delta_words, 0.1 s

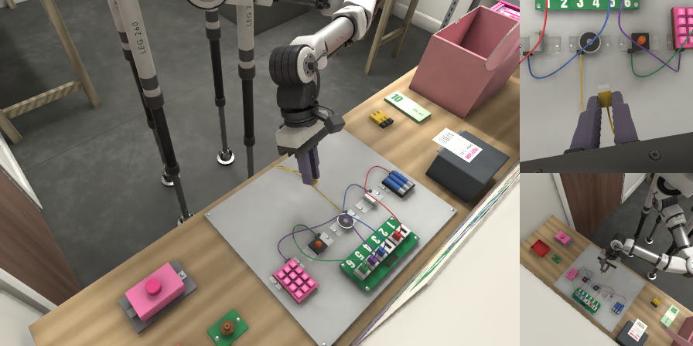R 114 548 419, 23 90 -37, -63 -15 -76, 14. Base. Camera 632, 1 79 61, 100 -2 0

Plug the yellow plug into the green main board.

R right 11 up 30 near 3 tipaway 1 ccw 6 tipleft 8 close 14
